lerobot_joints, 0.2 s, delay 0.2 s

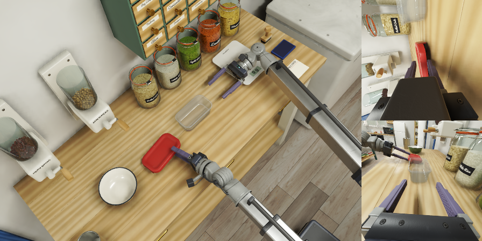R joints 16 235 238 75 -98 88, 920 -176 58, 12 96 -25, 99 -12 0, 80. L joints -5 92 92 -26 -23 -62, 855 145 35, 93 9 -35, -35 -3 -94, 29. Torso joints 529. Camera 396 427 1262, 39 -28 -88, -71 -70 -9
{"right_j1.pos": 15.5, "right_j2.pos": 234.9, "right_j3.pos": 237.7, "right_j4.pos": 75.2, "right_j5.pos": -98.2, "right_j6.pos": 87.9, "right_grip.pos": 100, "left_j1.pos": -4.6, "left_j2.pos": 92.1, "left_j3.pos": 92.1, "left_j4.pos": -25.8, "left_j5.pos": -22.7, "left_j6.pos": -62.4, "left_grip.pos": 37, "t1.pos": 529.4}

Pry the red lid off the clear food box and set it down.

{"right_j1.pos": 15.6, "right_j2.pos": 234.9, "right_j3.pos": 237.8, "right_j4.pos": 75.3, "right_j5.pos": -98.2, "right_j6.pos": 87.9, "right_grip.pos": 100, "left_j1.pos": -5.6, "left_j2.pos": 69.4, "left_j3.pos": 69.4, "left_j4.pos": -31.5, "left_j5.pos": -21.1, "left_j6.pos": -57.0, "left_grip.pos": 37, "t1.pos": 529.4}
